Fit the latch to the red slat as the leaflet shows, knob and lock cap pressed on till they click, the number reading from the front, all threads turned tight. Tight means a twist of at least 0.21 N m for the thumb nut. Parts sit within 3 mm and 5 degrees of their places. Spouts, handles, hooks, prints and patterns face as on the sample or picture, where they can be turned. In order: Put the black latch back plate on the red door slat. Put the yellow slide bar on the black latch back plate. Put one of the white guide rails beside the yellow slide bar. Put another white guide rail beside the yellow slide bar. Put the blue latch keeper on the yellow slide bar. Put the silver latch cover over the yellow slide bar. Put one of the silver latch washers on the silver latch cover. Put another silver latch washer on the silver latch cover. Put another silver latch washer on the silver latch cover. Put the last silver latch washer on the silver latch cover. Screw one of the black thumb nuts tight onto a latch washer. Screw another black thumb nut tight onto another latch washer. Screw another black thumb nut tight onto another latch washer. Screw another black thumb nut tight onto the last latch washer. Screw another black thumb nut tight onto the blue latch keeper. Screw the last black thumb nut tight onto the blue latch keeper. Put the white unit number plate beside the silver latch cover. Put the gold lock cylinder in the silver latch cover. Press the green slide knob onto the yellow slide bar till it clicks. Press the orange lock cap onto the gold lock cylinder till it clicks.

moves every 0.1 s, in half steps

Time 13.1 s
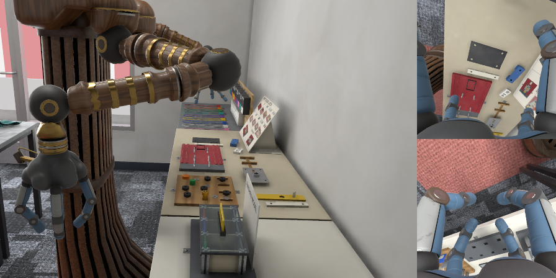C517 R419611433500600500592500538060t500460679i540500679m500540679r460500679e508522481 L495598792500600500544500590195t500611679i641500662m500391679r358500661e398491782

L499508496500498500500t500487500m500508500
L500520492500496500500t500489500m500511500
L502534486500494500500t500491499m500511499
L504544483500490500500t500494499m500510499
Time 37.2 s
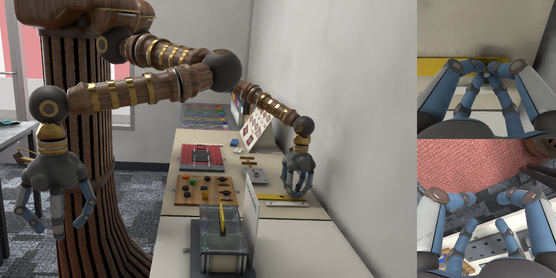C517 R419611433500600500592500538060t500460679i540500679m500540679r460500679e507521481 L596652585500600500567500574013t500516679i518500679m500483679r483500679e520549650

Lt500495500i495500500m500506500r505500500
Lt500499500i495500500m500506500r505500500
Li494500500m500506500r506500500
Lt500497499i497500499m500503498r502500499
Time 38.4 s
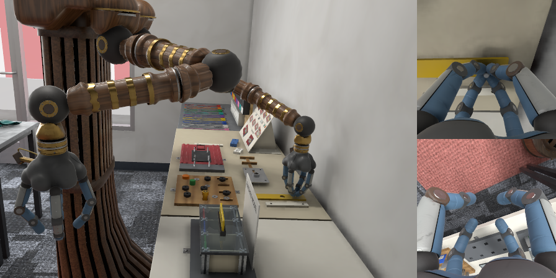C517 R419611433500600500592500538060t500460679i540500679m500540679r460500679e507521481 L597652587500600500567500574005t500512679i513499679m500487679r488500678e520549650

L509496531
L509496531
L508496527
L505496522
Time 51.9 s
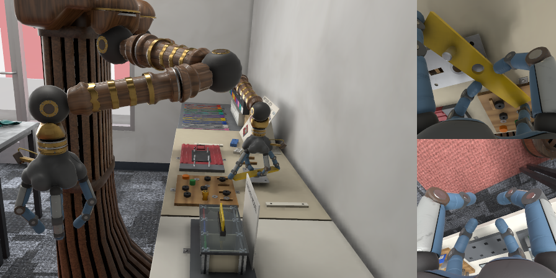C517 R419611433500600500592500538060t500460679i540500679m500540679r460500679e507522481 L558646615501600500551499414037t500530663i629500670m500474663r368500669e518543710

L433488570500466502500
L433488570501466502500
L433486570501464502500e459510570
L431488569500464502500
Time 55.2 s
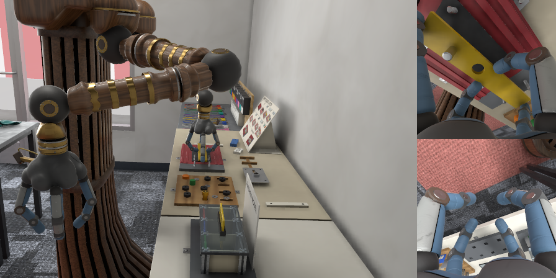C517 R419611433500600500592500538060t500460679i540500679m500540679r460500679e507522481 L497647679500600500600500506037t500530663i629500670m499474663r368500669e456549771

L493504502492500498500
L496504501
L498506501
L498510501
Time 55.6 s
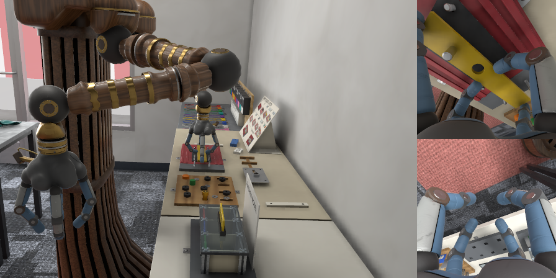C517 R419611433500600500592500538060t500460679i540500679m500540679r460500679e507522481 L496648679500600496600500505037t500530663i629500670m499474663r368500669e453550772

L498512501
L498514500
L498512501
L498512501
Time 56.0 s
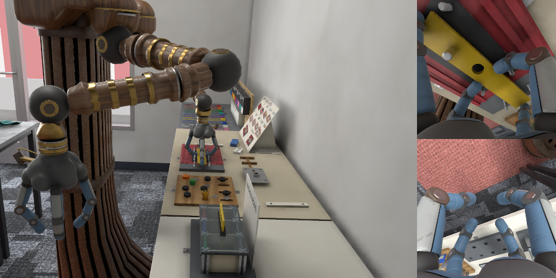C517 R419611433500600500592500538060t500460679i540500679m500540679r460500679e507522481 L496653679500600496600500506037t500530663i629500670m499474663r368500669e453552772

L498510501
L498510500
L498508500
hold
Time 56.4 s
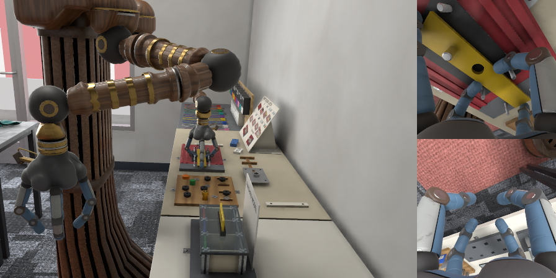C517 R419611433500600500592500538060t500460679i540500679m500540679r460500679e507522481 L496654679500600499600500506037t500530663i632500669m500473663r369500669e455553770

Li492500505m501536468r503500502
hold
hold
L499500498494498500500
L499500496
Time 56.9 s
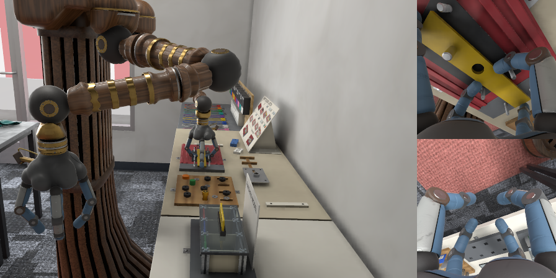C517 R419611433500600500592500538060t500460679i540500679m500540679r460500679e507522481 L496654679500600498600500506037t500530663i632500668m500474663r369499670e454553771

hold
hold
hold
Lt500478483i494500504m501533471r502500501
L496504499t500489493i497500502m500517489r500501500
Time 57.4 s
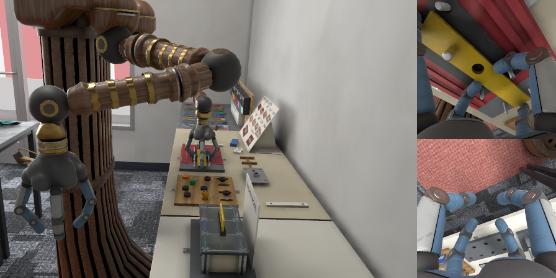C517 R419611433500600500592500538060t500460679i540500679m500540679r460500679e507522481 L496654679500600498600500506037t500530663i633500668m500474663r369499670e455553770

Lt500500501i499500500m500501500r499500500
L498504500t500501500i499500501m500499500
Lt500502503m500498500
L498502501t500503505m500498500r498500499
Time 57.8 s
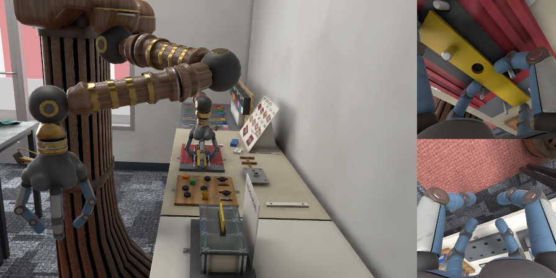C517 R419611433500600500592500538060t500460679i540500679m500540679r460500679e507522481 L496655678500600497600500506040t500532664i636500666m500472663r368500669e454553771

Lt500505507i498500501m500496500r500500501
L498502501t500509509i502500498m500488506r494500496
Lt500511508i507500494m500491505r491500493
Lt500510505i510500492r494500495
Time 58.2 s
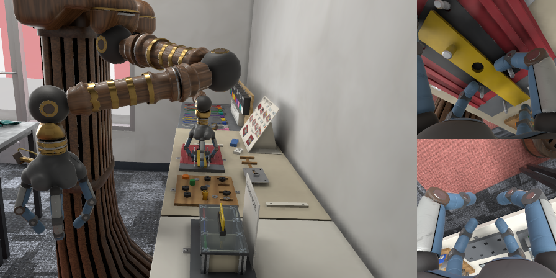C517 R419611433500600500592500538060t500460679i540500679m500540679r460500679e507522481 L496654678501600497600499506050t500533668i638500664m500463667r364500666e453553771

Lt500512504r495500495
Lt500510501r494500494
L501506502t500510502i501500499
Lm499498501r495500496
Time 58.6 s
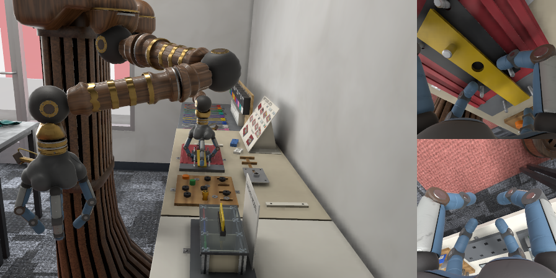C517 R419611433500600500592500538060t500460679i540500679m500540679r460500679e508522481 L496654678501600496600500506056t500539667i645500658m501463667r357500659e453553771

hold
Lt500504503m499498502
Lt500503502
Lt500502502m498498502
L499502504t500501502
L499488504t500500502
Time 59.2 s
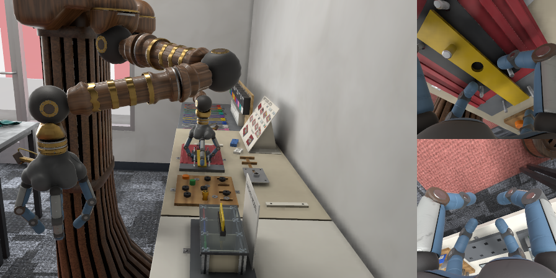C517 R419611433500600500592500538060t500460679i540500679m500540679r460500679e507522481 L496653678500600496600500506058t500539668i646500658m499462669r354500657e453553771

L497474503t500499501
L498464501t500500502m501500500
L498464501m501501499
L498480501t500499500
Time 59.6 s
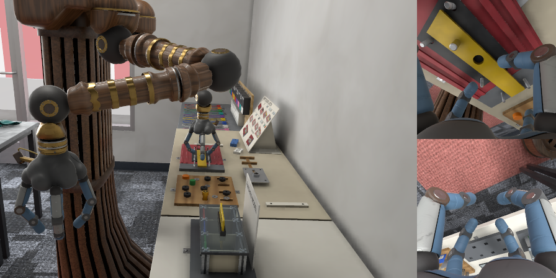C517 R419611433500600500592500538060t500460679i540500679m500540679r460500679e507522481 L496646678500600496600500506058t500540671i646500658m500462669r354500657e454549772

Lt500498498
L500500502
hold
L498496501t500504505m500496505
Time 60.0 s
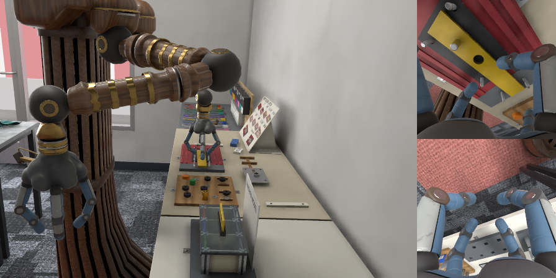C517 R419611433500600500592500538060t500460679i540500679m500540679r460500679e507522481 L496646678500600496600500506056t500538669i646500658m500462669r354500657e454549772

L499488504t500510510m500490510
L499482510t500514509m500486509
L501480521t500516504m500484505
L502480533502500500500t500517501m500483501
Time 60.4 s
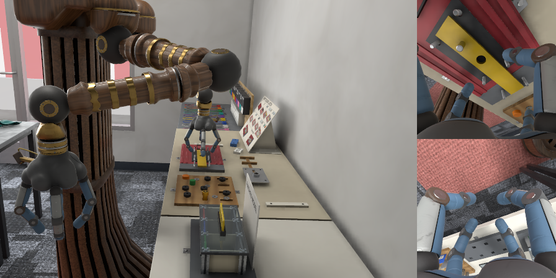C517 R419611433500600500592500538060t500460679i540500679m500540679r460500679e507522481 L497643681500600496600500506090t500555678i646500658m500445678r354500657e452546774

L503484546t500517500m500482500
L506488559t500517500m500482500
L506492572t500517500m500482500
L507496578t500518500m500482500
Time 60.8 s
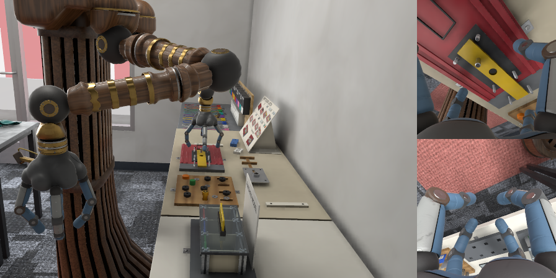C517 R419611433500600500592500538060t500460679i540500679m500540679r460500679e507522481 L498640693500600497600500506129t500575679i646500658m500426679r354500657e445538779

L508500583t500518500m500481500
L509500585502500499500t500517500m500482500
L509500587t500516500m500484500
L509500587502500500500
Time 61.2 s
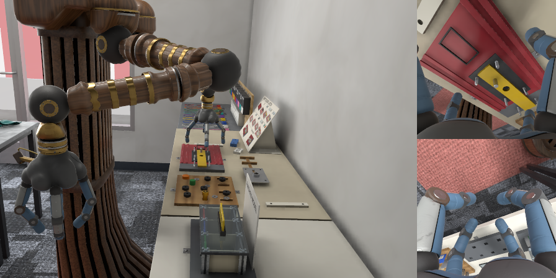C517 R419611433500600500592500538060t500460679i540500679m500540679r460500679e507522481 L500640714500600498600500506179t500600679i646500658m500401679r354500657e434529783

L509500587502500500500e463474509
L509500585t500501500
L509502585t500499500
L508502581502500500500
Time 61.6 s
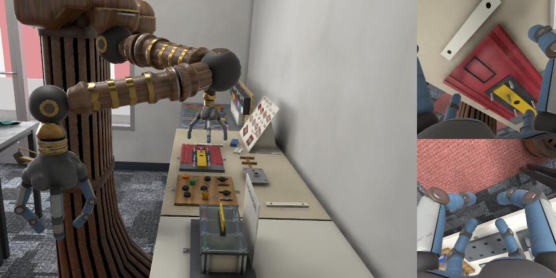C517 R419611433500600500592500538060t500460679i540500679m500540679r460500679e507522481 L503641730500600498600500506184t500603679i646500658m500399679r354500657e426523784

L507504576
L506508566502500499500
L503512554
L502516542
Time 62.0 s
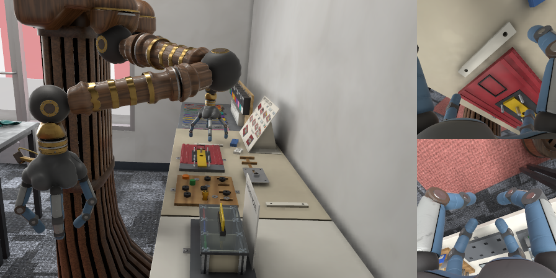C517 R419611433500600500592500538060t500460679i540500679m500540679r460500679e507522481 L504643746500600499600500506183t500602679i646500658m500399679r354500657e422521785

L503522528
L502524515
L500522506
L498518501
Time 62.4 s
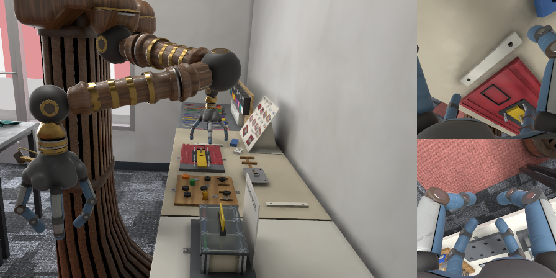C517 R419611433500600500592500538060t500460679i540500679m500540679r460500679e507522481 L505648749500600499600500506183t500602679i646500658m500399679r354500657e423524785

hold
hold
L498500500
L498500500
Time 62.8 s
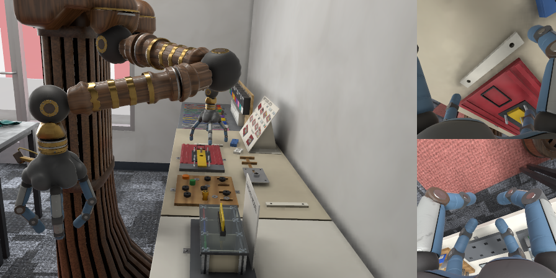C517 R419611433500600500592500538060t500460679i540500679m500540679r460500679e507522481 L505649749500600500600500506183t500602679i646500658m500399679r354500657e423524785

hold
hold
L500502500502502500500
L502508499502504500500
L500516498
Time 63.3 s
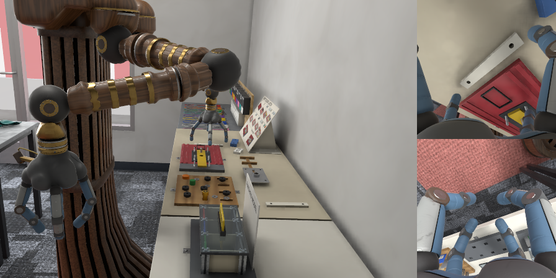C517 R419611433500600500592500538060t500460679i540500679m500540679r460500679e507522481 L505650749500600501600500504183t500602679i646500658m500399679r354500657e424525784

L498520500
L498520500
L498516500
L498512500
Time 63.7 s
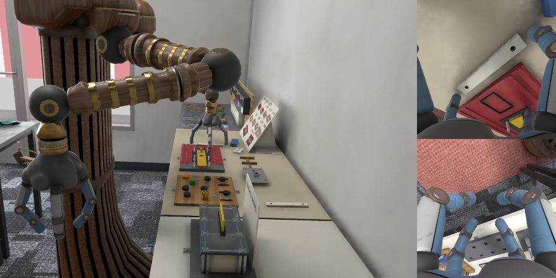C517 R419611433500600500592500538060t500460679i540500679m500540679r460500679e507522481 L505655749500600500600500504183t500602679i646500658m500399679r354500657e425528784

L498510500
hold
hold
hold
Lt500496500m500504500
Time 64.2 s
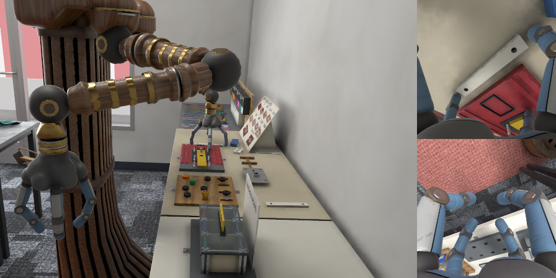C517 R419611433500600500592500538060t500460679i540500679m500540679r460500679e507522481 L505656749500600500600500504183t500602679i646500658m500399679r354500657e425529784

Lt500495500m500505500
Lm500505500
Lt500497500m500505500
Lm500505500
Lt500498500m500505500
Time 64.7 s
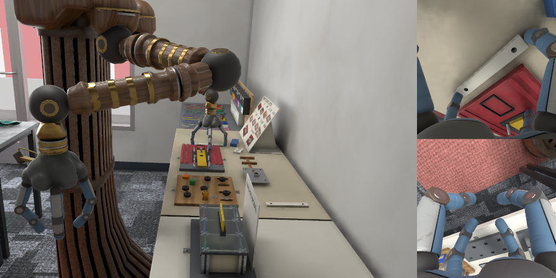C517 R419611433500600500592500538060t500460679i540500679m500540679r460500679e507522481 L505656749500600500600500504169t500595679i646500658m500406679r354500657e425529784

Lt500497500m500505500
Lt500501500m500501500
Lt500496501i498500502m500507501r502500502
Lt500491502i494500505m500513502r507500506
L498496500t500488502i493500506m500517502r508500506
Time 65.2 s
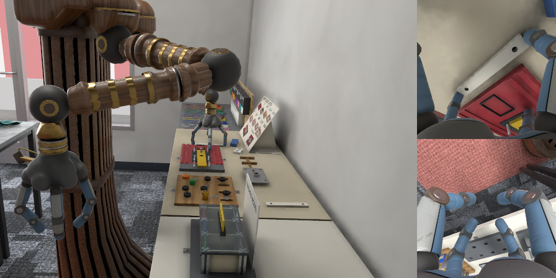C517 R419611433500600500592500538060t500460679i540500679m500540679r460500679e507522481 L505656749500600500600500504165t500594679i642500661m500409679r358500661e425529784

L498490501i492500506r508500506
L498484501t500487501i492500506m500518501r508500506
L498482500i492500506r508500505
L498478500i492500505r508500505
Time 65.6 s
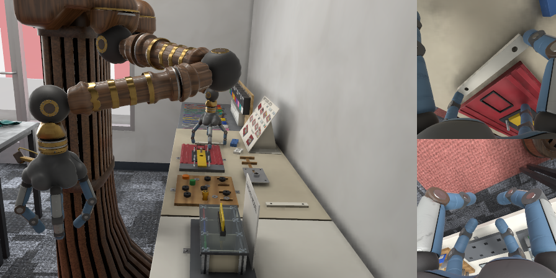C517 R419611433500600500592500538060t500460679i540500679m500540679r460500679e507522481 L505653749500600500600500504164t500594679i633500668m500410679r369500668e425527784

L499472498500504500500t500488501i492500505r508500505
L499468489500510500500i492500505r508500505
L498468475498520500500i492500505r508500505
L500468461500530500500r509500504
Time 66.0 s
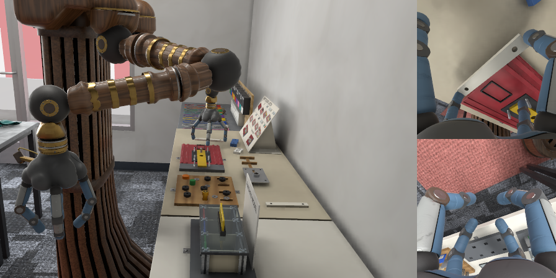C517 R419611433500600500592500538060t500460679i540500679m500540679r460500679e507522481 L505646745500600500600500493164t500594679i623500674m500410679r378500674e425522785

L500470444500540500500
L499474432500548500500r505500502e536486497
L497480423500556500500e545486495
L497482417498562501500
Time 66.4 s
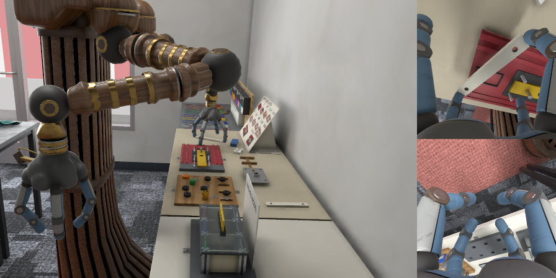C517 R419610433500600500592500538060t500460679i540500679m500540679r460500679e508522481 L505641730500600501589500455164t500594679i621500675m500410679r384499676e433517784

L497482417498564501500
L498484417500564500500
L498482417500564500500
L497484417498564500500
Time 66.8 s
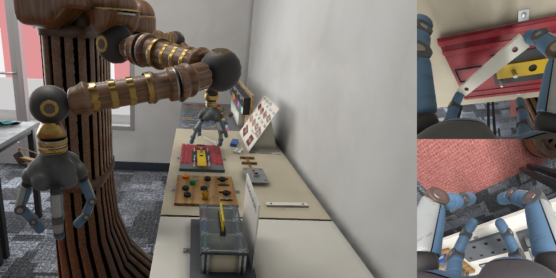C517 R419611433500600500592500538060t500460679i540500679m500540679r460500679e507522481 L505637711500600501556500417164t500594679i621500675m500410679r384499677e448513781

L496486418498560501500
L497488425500554502500
L498494434500546500500
L498502444498536500500
